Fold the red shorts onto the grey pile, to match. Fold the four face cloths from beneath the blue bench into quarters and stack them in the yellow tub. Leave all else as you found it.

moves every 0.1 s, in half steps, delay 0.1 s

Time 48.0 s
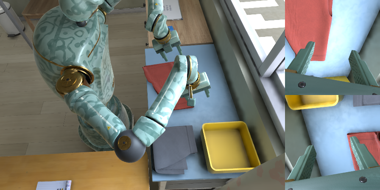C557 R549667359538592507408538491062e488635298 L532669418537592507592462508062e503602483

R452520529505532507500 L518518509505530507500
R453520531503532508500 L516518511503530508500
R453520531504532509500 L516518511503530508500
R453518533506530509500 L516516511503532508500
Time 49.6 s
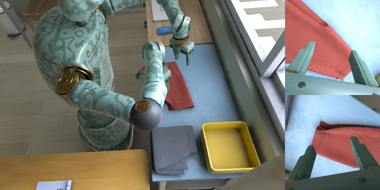C557 R515687387516599495433514573062e500623317 L545687425516599496567486427062e510629495

R492536556505532507500 L493536493505530507500
R490538557507532507500 L493538493503530508500
R490538555507532507500 L493538493503530508500
R492536556505530507500e521526547 L493536493503530508500
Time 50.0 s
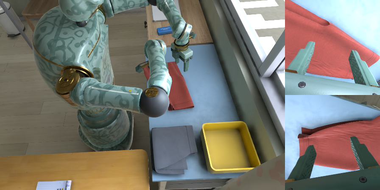C557 R513695399509600496451508587062e506625329 L543695424509600496549492413062e511636492

R490536557505530507500 L493536493505532507500
R490538557505530507500 L495536495505532507500
R490538555505530507500 L495536495505530507500
R491534552505528505500 L493534495503528506500
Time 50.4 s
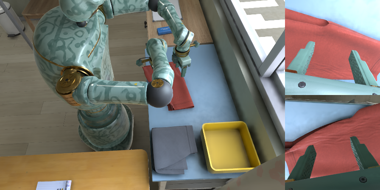C557 R511703410502600498471503596062e510630340 L542702422502600499529498404062e512642489

R494520534505518503500 L495522497503518504500
hold
R498500500502502500500
hold
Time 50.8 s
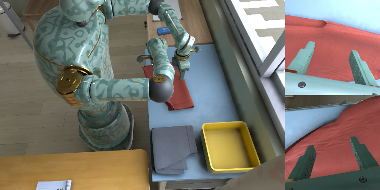C557 R510706416500600500482500598062e511633346 L542706422500600500518500402062e512646487

hold
R502520500 L498522500
R502542500 L498544500
R504556499 L500556500
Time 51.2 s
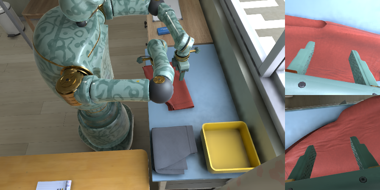C557 R510709416500600500482500598062e511634346 L541709422500600500518500402062e512647487

R504552499 L500552500
R502536500 L498538498
R500520500 L500520500
R500512500 L500510500
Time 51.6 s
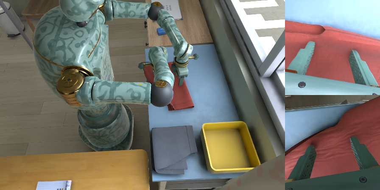C557 R511718416500600500482500598062e511642347 L542719422500600500518500402062e511654486

R500510500 L500510500
R500510500 L498510500
R498510500 L498510500
hold
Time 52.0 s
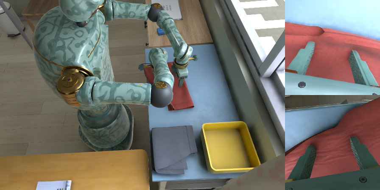C557 R511721416500600500482500598062e511644347 L542721422500600500518500402062e511655486

R498504500
L500500500
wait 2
L500504500
L500506500
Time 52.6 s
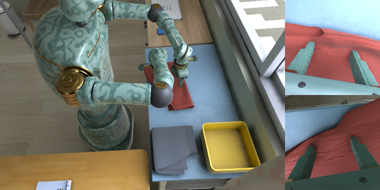C557 R511721416500600501482499598062e511644347 L542722422500600500518500402062e511656486

hold
hold
R498504500498500500490 L498504500500500500490
R498504500498500500490 L498504500500500500490
R500504498500500500490 L500504500498500500490
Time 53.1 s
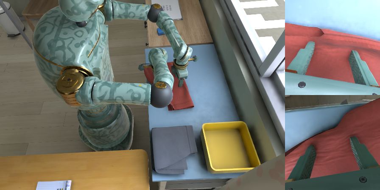C557 R511721416500600500482500598053e511644348 L542722422500600501518501402055e511656486

R500504498500500500490 L500504500498500500490
R500504498500498500490 L500504500500500500490
R498504498498500500490 L500504500500500500490
R498504498498500500490 L500504500500500500490
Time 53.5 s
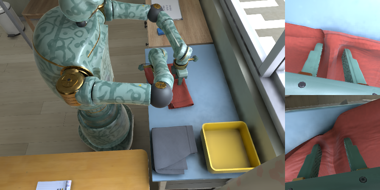C557 R511721417500600501482499598041e511644347 L542722422500600500518500402036e511656486

R500504498498500500490 L498504500500500500490
R500504500500500500490 L498504502500500500490
R500504500500500500490 L500504502500500500490
R500504500500500500490 L500504500500500500491
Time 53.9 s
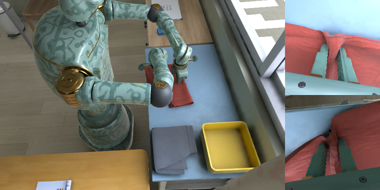C557 R511721416500600500482500598022e511644348 L541722422500600500518500402017e511656486

R498504500500500500493 L500504500500500500493
R498504500500500500493 L500506502500500500495
R498506498500500502495 L500506502500500500495
hold
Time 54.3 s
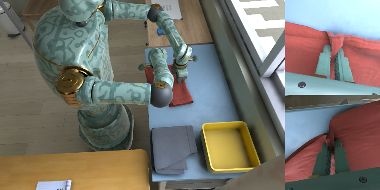C557 R511721416501600500482500598009e511644348 L542722422500600500518500402009e511656486

hold
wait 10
R498494498 L498494502
R498484500 L498482502
R498476500 L500474500
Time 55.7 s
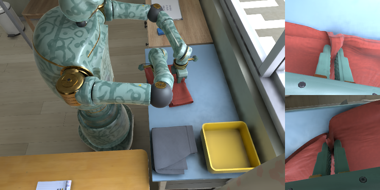C557 R511720416500600500482500598007e511643347 L542722422500600500518500402009e511656486

R498470500 L500468500
R500460500e499478496 L500458500
R500452500e498472498 L498450500
R498446500e497466496 L498446500
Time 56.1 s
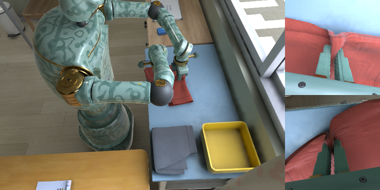C557 R511714416500600500482500598007e511639347 L542715422500600500518500402009e512652487

R498444500 L498446500
R498444500 L500446500
R500444500 L500444500
R498444500 L498444500
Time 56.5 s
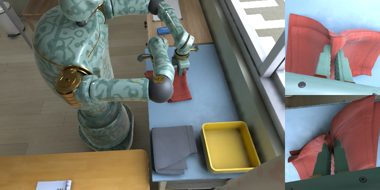C557 R511703416500600500482500598007e511632346 L542704422500600500518500402009e512645487

R498448500 L498448500
R498468500 L498468500
R500488500
hold
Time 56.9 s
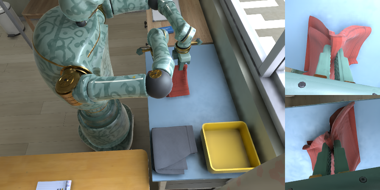C557 R511693416500600500482500598007e509624345 L542694422500600500518500402009e512639488

L500500500
hold
hold
hold
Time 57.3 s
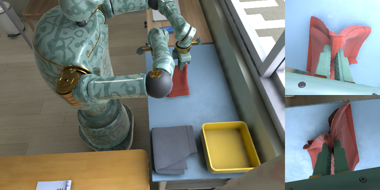C557 R511693416500600500482500598007e509624345 L542694422500600500518500402009e512639488

R498502500
hold
hold
hold
R500498500
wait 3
